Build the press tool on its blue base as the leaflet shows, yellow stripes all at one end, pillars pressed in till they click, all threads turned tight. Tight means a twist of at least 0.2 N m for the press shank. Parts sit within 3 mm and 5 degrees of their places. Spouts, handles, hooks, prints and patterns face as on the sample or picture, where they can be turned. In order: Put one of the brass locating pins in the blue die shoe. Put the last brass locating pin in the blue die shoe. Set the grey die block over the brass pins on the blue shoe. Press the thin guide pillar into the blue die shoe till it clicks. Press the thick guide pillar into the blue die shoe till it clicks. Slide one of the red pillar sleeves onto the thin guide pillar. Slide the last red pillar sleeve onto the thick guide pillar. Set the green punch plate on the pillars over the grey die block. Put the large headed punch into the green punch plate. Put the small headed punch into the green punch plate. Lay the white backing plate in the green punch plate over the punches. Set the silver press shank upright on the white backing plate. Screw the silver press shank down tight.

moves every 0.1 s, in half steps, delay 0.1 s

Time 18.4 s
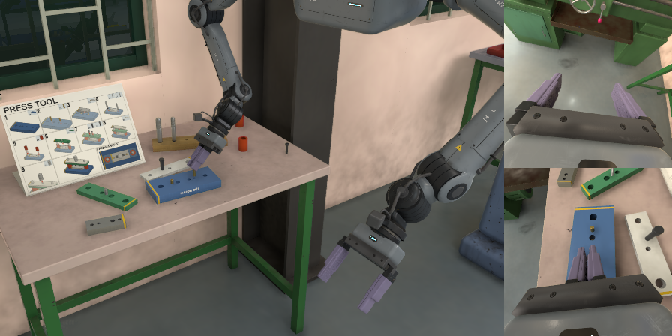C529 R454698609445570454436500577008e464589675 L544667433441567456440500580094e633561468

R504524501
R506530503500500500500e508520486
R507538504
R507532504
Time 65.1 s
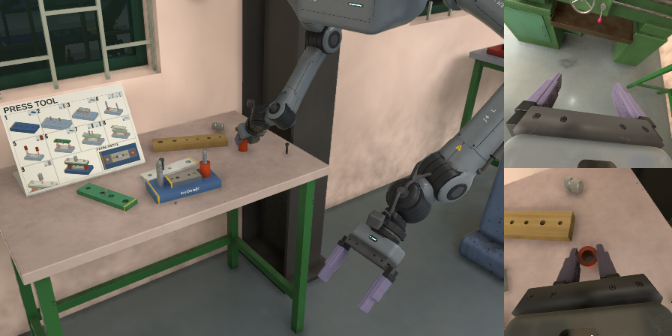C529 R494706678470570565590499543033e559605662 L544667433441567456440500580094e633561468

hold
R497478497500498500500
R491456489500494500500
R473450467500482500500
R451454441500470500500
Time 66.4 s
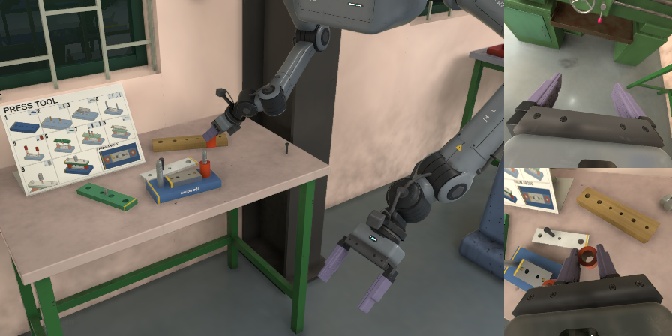C529 R462684639436570532545499590033e549606670 L544667433441567456440500580094e633561468

R436470419499460501500
R437470421500460500500
R436470419499460499500
R436470419499460499500
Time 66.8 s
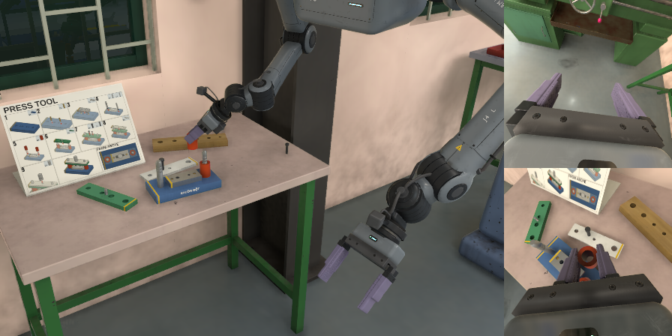C529 R448677621430570511515499599033e538609674 L544667433441567456440500580094e633561468

R437470421500462500500
R437470421499462501500
R437474421497460500500
R440482426499462499500e435500508
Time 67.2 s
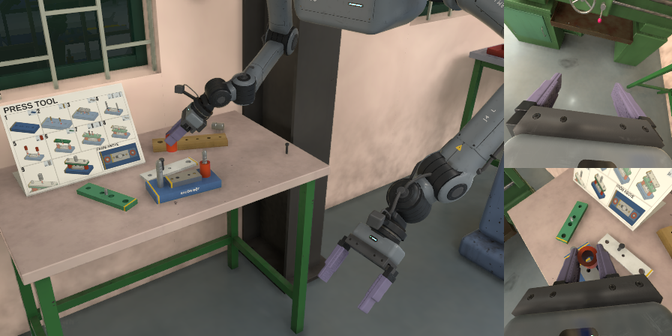C529 R436671605429570493489500599033e526610676 L544667433441567456440500580094e633561468

R462506449500474500500
R485528475500488500500
R497526492
hold
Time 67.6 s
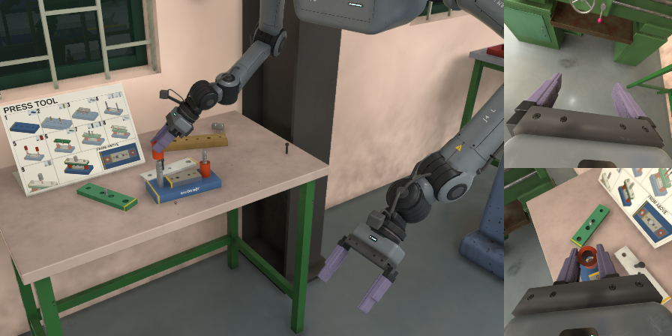C529 R429674596431570481473499596033e517611676 L544667433441567456440500580094e633561468

hold
hold
hold
hold
R501510501497500500500
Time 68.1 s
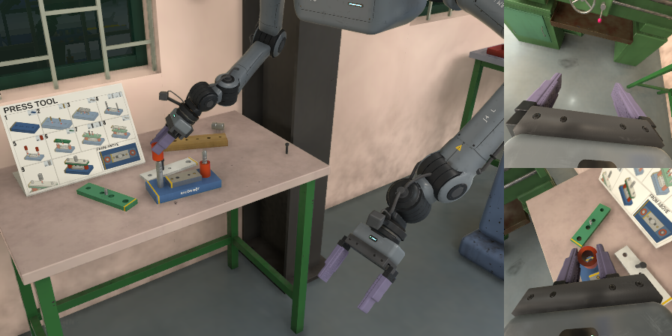C529 R429674596431570481473500596033e516611675 L544667433441567456440500580094e633561468

R501522501
R501530501
R499536499
R499554499
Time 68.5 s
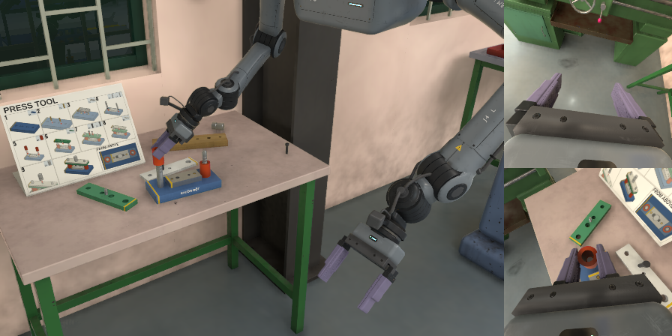C529 R429680596431570480473501596033e516612674 L544667433441567456440500580094e633561468

R500570500e500516473
R501572499e502516472
R501564499e497514473
R500544500e496510480
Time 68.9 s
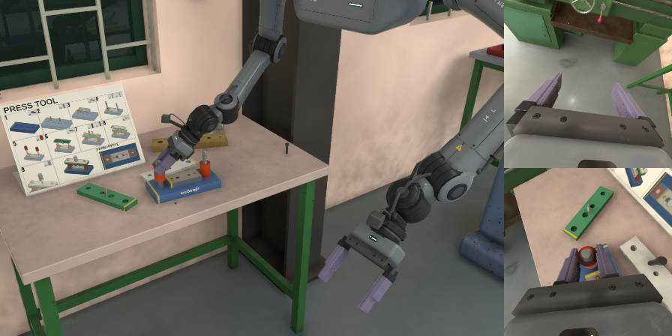C529 R429695596431570480473501596033e516615668 L544667433441567456440500580094e633561468

R500526500e498506487
R500512500
R500504500
hold
